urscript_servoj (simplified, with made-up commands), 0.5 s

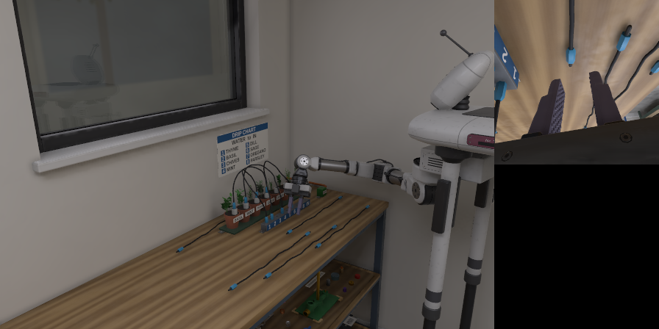R joints 36 82 -81 91 109 -84 118, 738 191 946, -23 46 -86, -89 -46 -1, 29. Torso joints 651. Base. Camera -434 1386 1660, 75 -60 -28, -63 -77 -3
servoj([0.6205, 1.4292, -1.4129, 1.5861, 1.9032, -1.4699, 2.0520])
rq_move(189)
set_torso([0.651])
set_base([0.000, 0.000, 0.0000])

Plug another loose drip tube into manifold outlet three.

servoj([0.7545, 1.2424, -1.4161, 1.6732, 1.8868, -1.2797, 2.1610])
set_base([0.000, 0.000, 0.0004])
